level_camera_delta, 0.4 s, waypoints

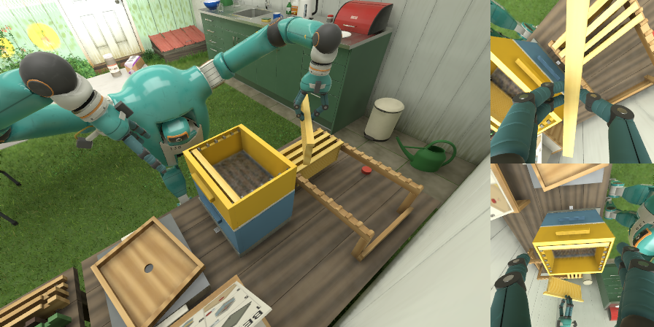R -267 343 412, 30 93 21, -57 0 82, 126, tips 0 -75 146, 12 74 146, -12 74 147. L 179 422 643, -10 99 0, 99 10 -12, 16, tips 0 17 144, 12 -16 146, -12 -16 146. Base. Camera 1528, -6 70 71, 100 8 0

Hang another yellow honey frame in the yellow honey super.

R500500500t500500500i500500501m500499500 L447463487500462501486t500470483i500524489m500524490 B500500500
